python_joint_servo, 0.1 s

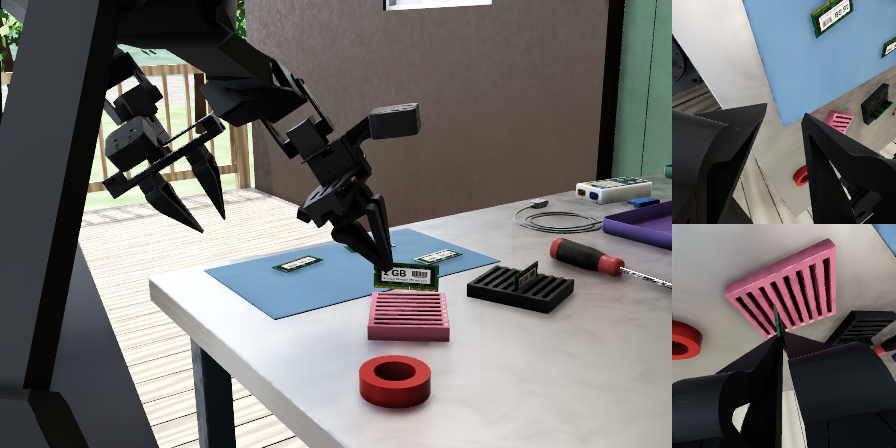R joints 53 31 76 -34 74 101, 446 -132 74, 45 -29 -85, 60 80 5, 3. L joints 69 15 96 -27 51 -30, 300 44 99, 46 -19 -87, 80 -34 49, 30. Camera 101 -770 313, 40 88 -26, 91 -42 -2
right.servo_j([0.931, 0.544, 1.320, -0.585, 1.286, 1.759])
right.gripper.move(0.003)
left.servo_j([1.207, 0.256, 1.681, -0.479, 0.890, -0.516])
left.gripper.move(0.030)

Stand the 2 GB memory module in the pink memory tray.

right.servo_j([0.933, 0.548, 1.329, -0.594, 1.273, 1.745])
right.gripper.move(0.000)
